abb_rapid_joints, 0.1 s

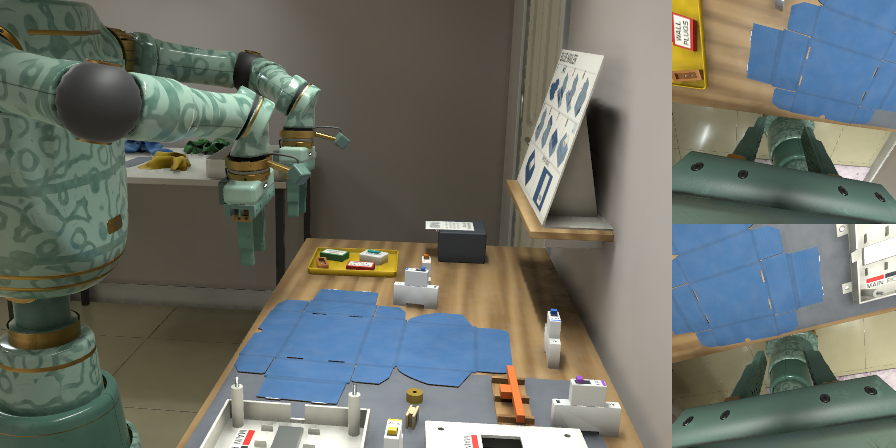R joints 90 37 -98 111 111 -91 105, 423 -120 200, 0 9 -100, -7 -99 -9, 50. L joints 86 45 -93 109 112 -95 89, 441 181 196, 0 -9 -100, -6 -99 9, 50. Torso joints 379. Base. Camera 679 -1213 533, -11 96 -25, 99 12 1
T_ROB_R: MoveAbsJ [90.3,36.9,-97.6,110.7,110.9,-91.0,105.1], vmax, fine, tool0;
T_ROB_R: g_MoveTo 50.2;
T_ROB_L: MoveAbsJ [86.2,45.4,-92.6,108.6,112.0,-94.5,88.6], vmax, fine, tool0;
T_ROB_L: g_MoveTo 50.1;
Set_torso [379.0];
Set_base [0.0,0.0,0.0];

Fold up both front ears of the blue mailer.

T_ROB_R: MoveAbsJ [92.2,37.4,-97.7,112.4,111.5,-91.4,106.4], vmax, fine, tool0;
T_ROB_L: MoveAbsJ [87.9,46.2,-92.6,110.5,112.6,-95.0,89.9], vmax, fine, tool0;
Set_torso [353.1];
Set_base [0.0,0.1,0.0];
